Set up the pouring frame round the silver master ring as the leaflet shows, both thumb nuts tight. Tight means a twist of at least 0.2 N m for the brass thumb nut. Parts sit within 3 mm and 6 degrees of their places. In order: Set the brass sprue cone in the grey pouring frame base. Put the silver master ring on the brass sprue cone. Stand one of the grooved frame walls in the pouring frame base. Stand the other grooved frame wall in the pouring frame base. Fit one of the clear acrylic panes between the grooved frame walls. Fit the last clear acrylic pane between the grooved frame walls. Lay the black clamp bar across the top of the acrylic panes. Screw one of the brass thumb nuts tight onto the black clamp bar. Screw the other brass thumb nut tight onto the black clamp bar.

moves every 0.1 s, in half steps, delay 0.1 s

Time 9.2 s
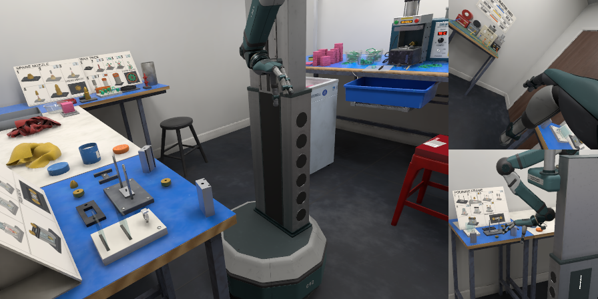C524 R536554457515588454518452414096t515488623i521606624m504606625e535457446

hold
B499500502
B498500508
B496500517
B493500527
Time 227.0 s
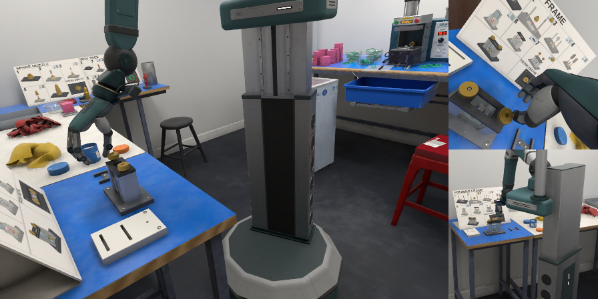C524 R415566407499600500419500442028t512527623i521570625m504570625e462430444

R541502493500494500500t502493502
R529502473500492500500t504496501
R510500463500492500500t505500501
R489500461t504502500
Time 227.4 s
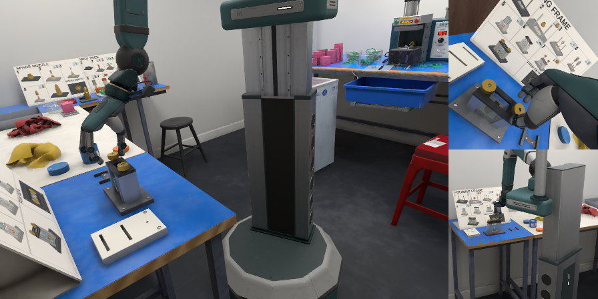C524 R423566405499600500421499439038t513517625i521570625m504570625e464429442

R471500470t503505500
R460498486500504500500t500508499
R459498507500506500500t498510499
R471500527500508500500t494509499
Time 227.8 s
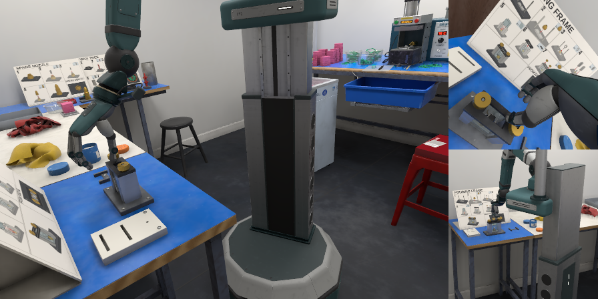C524 R416566401500600500421500439033t522522625i521570625m504570625e463432441

R488500539500508500500t492504499
R513502540t493500500
R530502532t495497500
R539502512500496500500t498494501
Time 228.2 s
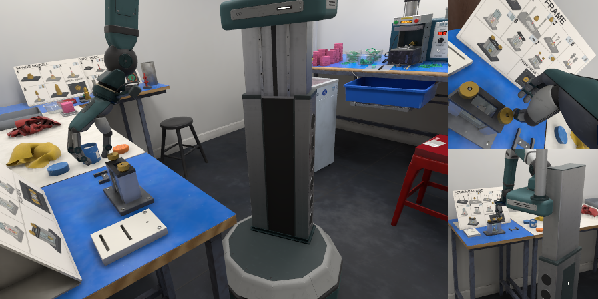C524 R416566407500600500418500442024t513531623i521570625m504570625e462431444

R541502493500494500500t501492502
R531502475500492500500t504492502
R514502462500492500500t509496501
R489500459t509500500
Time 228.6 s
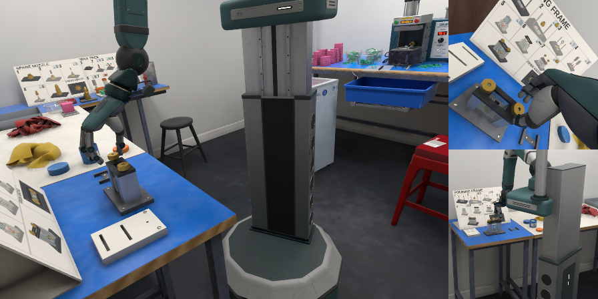C524 R423566406500600500421500439037t508518625i521570625m504570625e464429442

R468500468t508505500
R458498487500504500500t504508499
R459498507500506500500t500510499
R471498527500508500500t495508499
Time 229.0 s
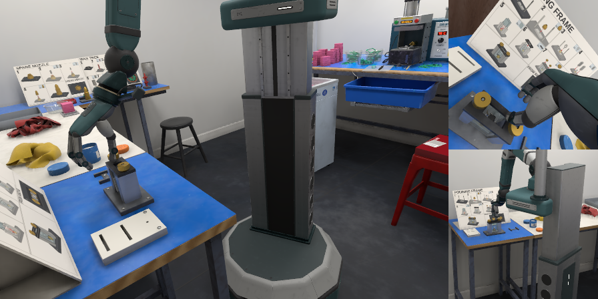C524 R416566401500600500421500439033t523523624i521570625m504570625e463432441

R488500537500506500500t493504500
R512502538500504500500t493500500
R530502532t495496501
R540502514500498500500t497493501
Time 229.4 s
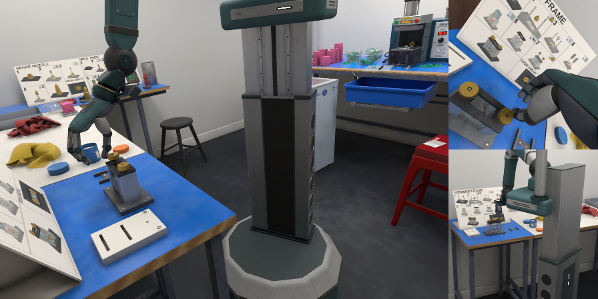C524 R416566408500600500418500442023t513532623i521570625m504570625e462430444

R542502495500494500500t500490502
R533502472500492500500t504490502
R514502460500492500500t508494501
R489502459t509499500
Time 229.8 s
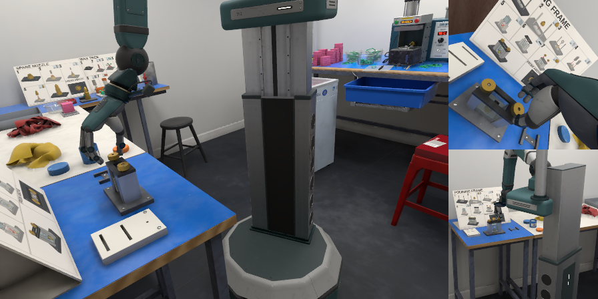C524 R423566405500600500421500439037t509518625i521570625m504570625e464429442

R470500468t507504500
R460498486500502500500t503507500
R458498505500506500500t500510499
R471500525500508500500t496509499
